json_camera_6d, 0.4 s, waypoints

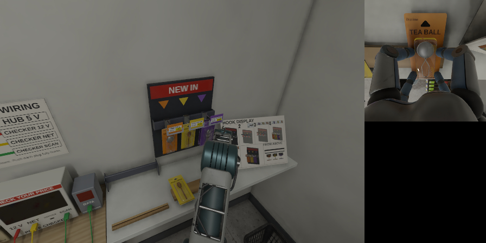R 184 300 858, 0 86 50, 93 18 -31, 75, tips 0 -46 157, 47 0 158, 0 47 158, -45 0 157. Base. Camera 728, 0 -87 -50
{"arm": {"position": [0.184, 0.300, 0.858], "rotation": [0.355, -0.470, 0.808, 0.935, 0.177, -0.308], "gripper": 0.075, "thumb": [0.000, -0.046, 0.157], "index": [0.047, 0.000, 0.158], "middle": [0.000, 0.047, 0.158], "ring": [-0.045, 0.000, 0.157]}, "base": [0.000, 0.000, 0.000]}

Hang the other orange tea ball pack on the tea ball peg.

{"arm": {"position": [0.184, 0.297, 0.856], "rotation": [0.353, -0.472, 0.807, 0.935, 0.183, -0.302], "gripper": 0.052, "thumb": [0.000, -0.023, 0.150], "index": [0.013, 0.000, 0.146], "middle": [0.000, 0.013, 0.146], "ring": [-0.013, 0.000, 0.145]}, "base": [0.000, 0.000, 0.000]}
